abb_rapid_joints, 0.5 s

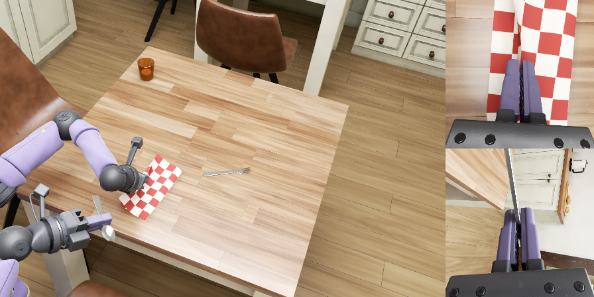R joints 117 16 -59 97 -107 59 -55, 435 121 258, 50 80 -34, 24 24 94, 3. L joints -31 104 48 115 -121 108 114, 363 411 44, 7 70 -71, 100 -10 1, 2. Torso joints 127. Camera 792 -330 1056, -19 67 -72, 93 35 8
T_ROB_R: MoveAbsJ [116.6,16.1,-59.5,96.9,-107.2,58.9,-54.8], vmax, fine, tool0;
T_ROB_R: g_MoveTo 2.7;
T_ROB_L: MoveAbsJ [-30.8,104.0,48.0,115.2,-121.3,108.1,114.1], vmax, fine, tool0;
T_ROB_L: g_MoveTo 1.7;
Set_torso [127.0];

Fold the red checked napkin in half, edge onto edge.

T_ROB_R: g_MoveTo 0.4;
T_ROB_L: MoveAbsJ [-31.6,100.0,45.7,119.0,-124.4,108.0,116.2], vmax, fine, tool0;
T_ROB_L: g_MoveTo 31.7;
